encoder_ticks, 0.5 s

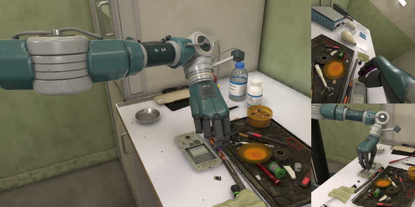R joints 88 26 -103 49 59 -103 127, 671 -336 64, 3 -16 -99, -25 -96 14, 0, tips 15 40 125, 24 55 126, 6 55 126, -10 41 62, -21 40 56. Torso joints 577. Camera 398 -757 447, 26 83 -49, 94 -33 -8
3051,2349,881,2606,2719,871,3490,0,15,40,125,24,55,126,6,55,126,-10,41,62,-21,40,56,577

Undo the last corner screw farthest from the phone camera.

3056,2332,861,2576,2746,867,3500,0,15,45,123,23,51,124,6,54,125,-10,41,62,-21,40,56,576
